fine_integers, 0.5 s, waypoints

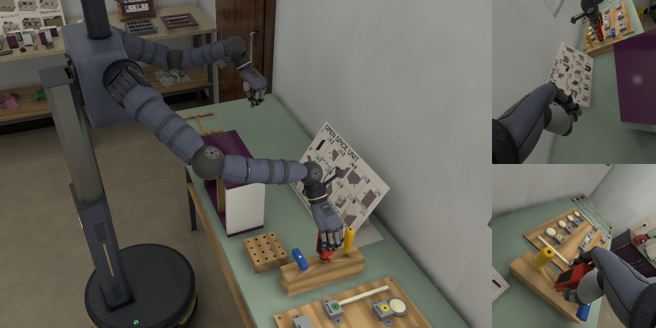R 488 -714 1041, 0 0 -100, 3 -100 0, 42, tips 15 17 124, 21 74 125, 4 75 125, -13 76 122, -28 75 109. L 533 -142 1204, -2 0 -100, -42 91 1, 0, tips 15 -47 117, 22 -47 124, 6 -45 122, -10 -42 58, -21 -41 52. Base. Camera -183 -1413 2086, 37 69 -63, 88 -47 1
48796,-71440,104149,31373,547,35,4246,1496,1697,12424,2056,7381,12510,383,7504,12496,-1256,7563,12173,-2789,7468,10933,53327,-14239,120446,6771,-30476,-148,0,1516,-4682,11700,2246,-4691,12412,553,-4495,12245,-1010,-4249,5783,-2147,-4095,5241,0,0,0

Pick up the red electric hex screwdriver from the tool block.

48787,-71443,104152,31373,546,34,2204,1810,5137,11447,2056,5623,12127,380,6535,12323,-1266,6821,12092,-2797,7085,10934,53313,-14237,120451,6771,-30476,-146,0,1258,-3522,11903,2586,-5125,12626,447,-4875,12544,-1010,-4358,5464,-2201,-4295,4844,-21,0,-4
